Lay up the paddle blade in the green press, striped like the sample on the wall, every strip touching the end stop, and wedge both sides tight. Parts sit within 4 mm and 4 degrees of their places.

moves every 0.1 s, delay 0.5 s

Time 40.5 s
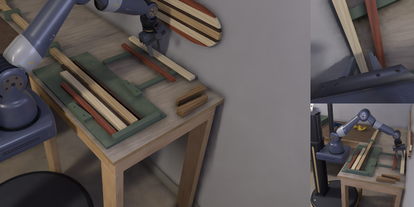C540 R517689569523596519428529437042e445596508

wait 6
R502509499500500499500
R505519501
R506523502
R505518502500500500494
R499509499498500502500
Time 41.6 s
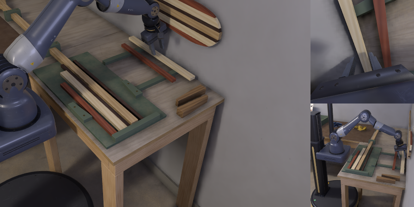C540 R519688572524595520428531438042e446598509

R493502495496500505500
R489497491494500509500
R487496488492500511500
R487497489492500510500
R490497492494500507500
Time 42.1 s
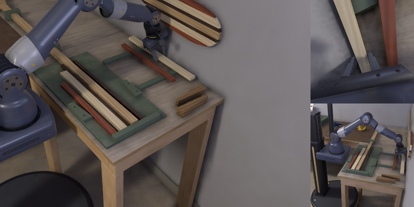C540 R521698573524595519428531438036e449604512

R494498495497500504500
hold
hold
R500499499500500500464
hold
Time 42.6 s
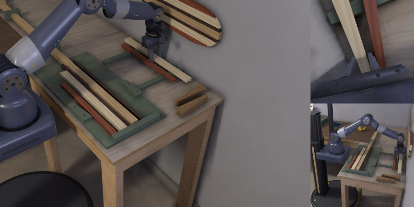C540 R516697568509599507425511435036e451606513

hold
hold
hold
hold
R499487500
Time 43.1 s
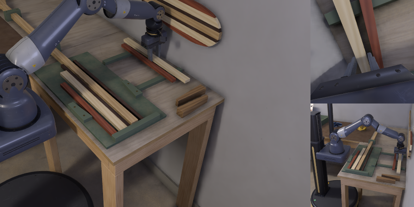C540 R515697567507600505424509435030e451607513

R498475498
R489476486
R478487473499500501500
R471493465
R469496463499500501500
R468499461499500502500
R469501461498500502500
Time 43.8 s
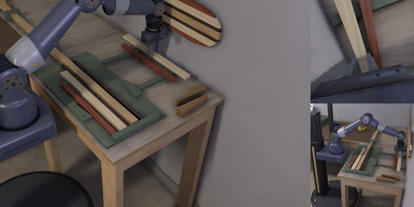C540 R514690566507600505425509435029e450605512

R468502461498500502500
R467502461
R468503461499500502500
R468502461
R469502462498500502500
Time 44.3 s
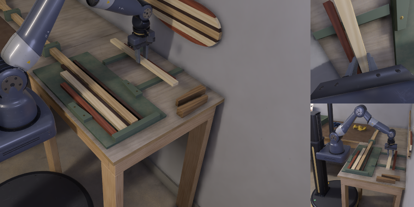C540 R498689545505600503425506435029e438585499

R470502463
R476502472
R483501480499500501500
R491500488
R496500494
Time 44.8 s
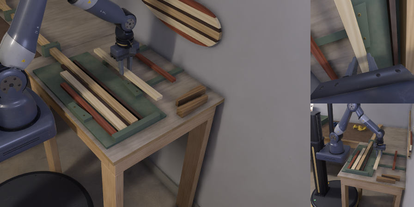C540 R483690526503600501425503434029e430576490

hold
hold
hold
hold
hold
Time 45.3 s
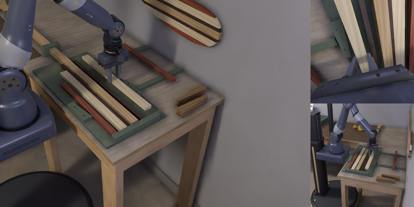C540 R474691514501600500425501434029e424572483

hold
R500506500
R501512500500501501500
R502514498
R504511495
R504507493
R506503492
R506501492
R505500492500500500510
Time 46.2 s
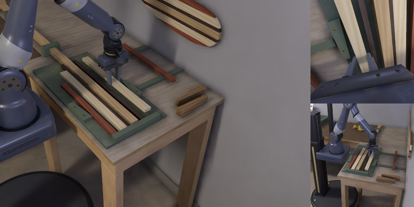C540 R474695514500600499424500435029e427573484

R503500495500500500503
R501500498
hold
hold
hold
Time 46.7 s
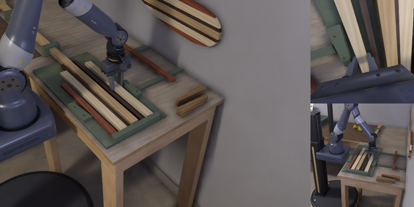C540 R477698510500600499424500435031e430574484

hold
R500490500
R502482503
R510486520
R517496536
R511508535
R499514522
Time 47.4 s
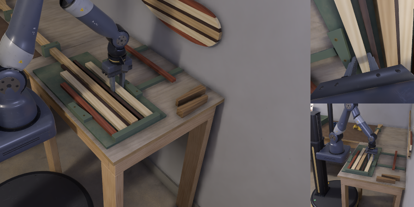C540 R478698509500600499424500435032e430574483

R487512503
R480506488
R481501484
R487500487
R493500492
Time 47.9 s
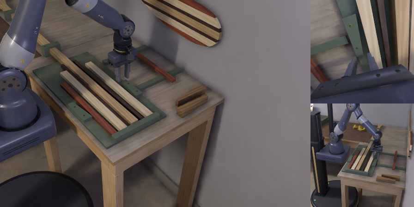C540 R482694521500600499424499435032e431577488

hold
hold
R502499501
R503496502
R503481502
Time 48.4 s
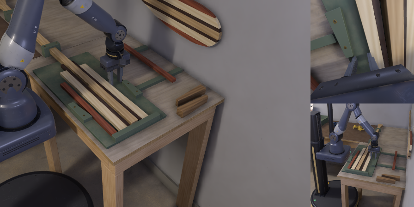C540 R474698518500600500424500435032e429575487

R502467503
R507472516
R513486530
R518495541
R519498544
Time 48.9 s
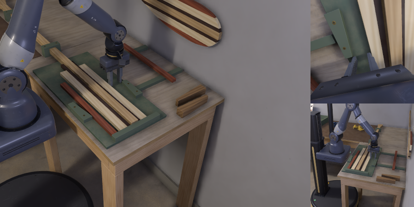C540 R475697518500600499424500435032e429575487

R520501546
R520503545
R520503546
R520503545
R520504544
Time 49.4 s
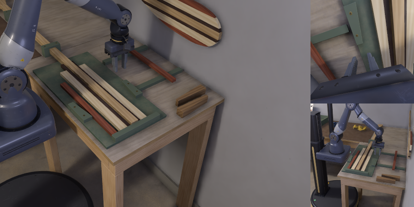C540 R481686533500600499424500435032e429577493

R518503542
R514502534
R509501522
R506500511
R503500505
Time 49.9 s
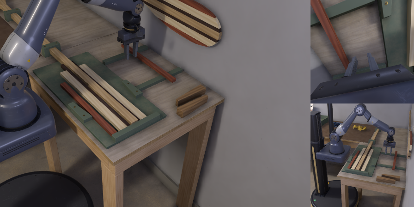C540 R491688558500600499424499435032e438591508

hold
hold
hold
hold
hold
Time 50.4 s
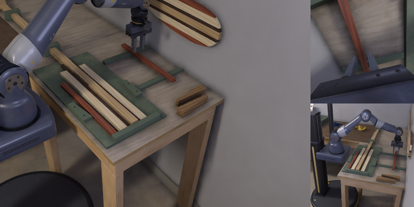C540 R496689572500600499424500435032e442600515

R500506498
R501514498
R500518498
R500516498501500500500
R500508499
R500502499
hold
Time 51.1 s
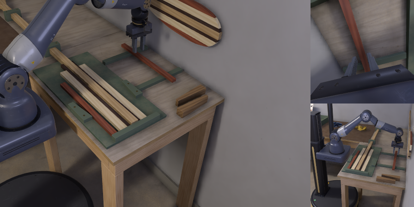C540 R497692572500600499424500435032e443601516

R499499499500500500468
hold
hold
hold
hold
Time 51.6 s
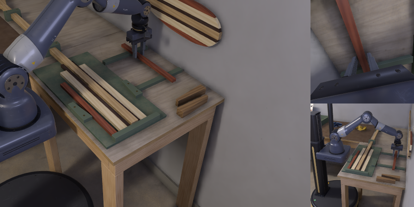C540 R497697572500600500424500435032e444602517

hold
R500486499
R499474496
R492476484
R483487469
R478494460
R477497456
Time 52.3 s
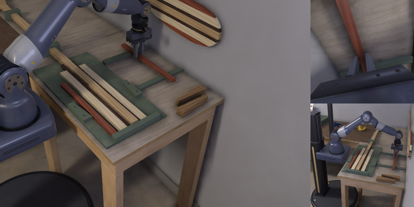C540 R497697572500600500424500435021e443602517

R476500455
R476502455
R476502456
R476503454
R476503455
